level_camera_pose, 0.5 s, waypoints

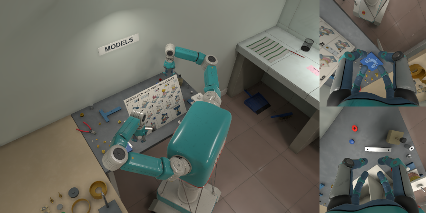R 90 1316 1434, 1 100 -1, 65 -1 -76, 35, tips 0 -24 123, 25 0 123, 0 24 123, -24 0 123. L -99 1295 843, 0 100 0, 61 0 -79, 38, tips 0 26 123, 26 0 123, 0 -26 123, -26 0 123. Base. Camera 1474, 1 77 64, 100 -2 0
R523829608501600499565499424035t500500500i500500500m500500500r500500500 L475824461500600500561500421038t500500500i500500500m500500500r500500500 B500500500

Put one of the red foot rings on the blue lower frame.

R523829608501600500564499423036i499500500 L475824461500600500561500421039i501500500 B501499506
